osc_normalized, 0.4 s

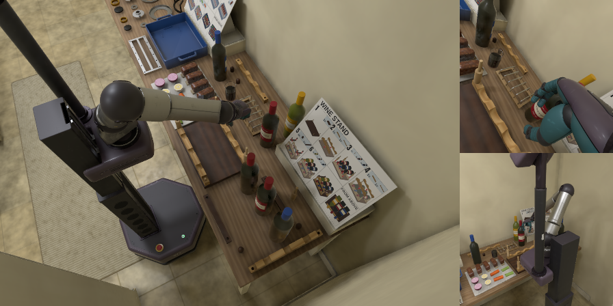R 485 -99 269, 1 8 -100, 87 49 4, 42, tips 15 18 124, 24 75 125, 6 75 125, -10 41 66, -21 39 60. Base. Camera 165 -731 1255, 20 44 -87, 89 -45 -2

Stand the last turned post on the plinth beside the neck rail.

[0.118, -0.346, -0.010, 0.023, 0.046, -0.456, 0.13, 0.000, 0.000, 0.000, 0.000, 0.000, 0.000, 0.000, 0.000, 0.000, 0.000, 0.000, 0.000, 0.000, 0.000, 0.000, 0.000, 0.000, 0.000]
